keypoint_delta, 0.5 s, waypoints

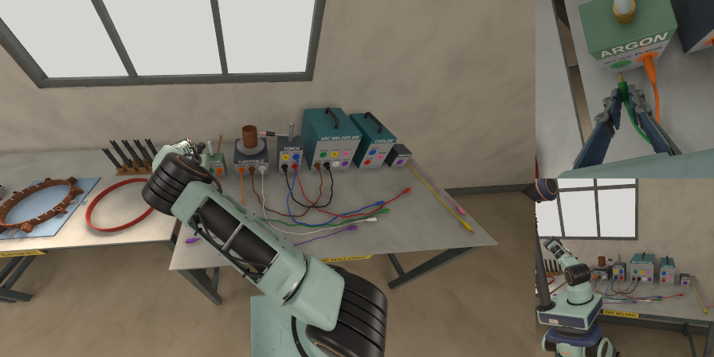R -304 636 632, -2 91 42, 100 -1 7, 14. Base. Head -4 46. Camera 1481, 0 72 70, 100 0 0

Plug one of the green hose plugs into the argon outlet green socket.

R504500514514499501486500499 B500500500 E501500
